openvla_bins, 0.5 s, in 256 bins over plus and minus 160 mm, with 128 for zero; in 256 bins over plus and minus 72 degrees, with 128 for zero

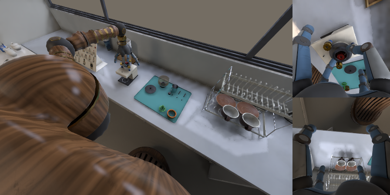R 574 258 245, 0 57 82, -30 -78 55, 195, tips 0 -110 179, 109 0 179, 0 109 179, -109 0 179. L -189 -336 946, 0 57 82, 17 -81 56, 53, tips 0 35 179, 116 0 177, 1 -37 179, -116 0 177. Base. Camera 1653, 0 -57 -82

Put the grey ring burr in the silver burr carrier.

128 128 128 128 128 128 255 128 128 128 128 128 128 128 128 128 128 128 128 128 128 128 128 128 128 76 128 132 128 128 128 128 128 125 128 128 128 128 128 128 128
